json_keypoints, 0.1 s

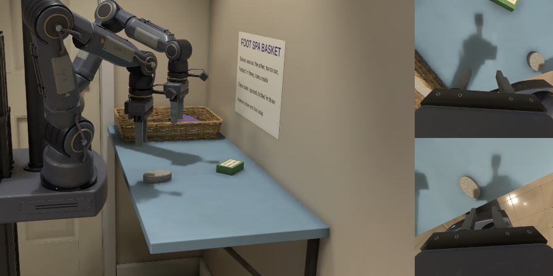R 264 -179 137, 0 1 -100, -38 -93 -1, 36. L 416 37 151, 0 0 -100, -48 -88 0, 57. Base. Camera 49 -1615 538, 27 93 -26, 96 -27 4
{"right": {"points": [263.7, -180.1, 257.1, 274.5, -152.8, 137.4, 253.4, -204.3, 136.7]}, "left": {"points": [416.4, 37.0, 271.3, 397.4, 3.5, 151.3, 434.4, 71.3, 151.4]}, "base": [0.0, 0.0, 0.000]}

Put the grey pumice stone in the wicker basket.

{"right": {"points": [240.2, -232.8, 259.0, 247.8, -206.1, 139.0, 232.9, -259.7, 139.0]}, "left": {"points": [387.7, -17.6, 249.4, 375.5, -56.5, 129.4, 399.0, 21.2, 129.3]}}
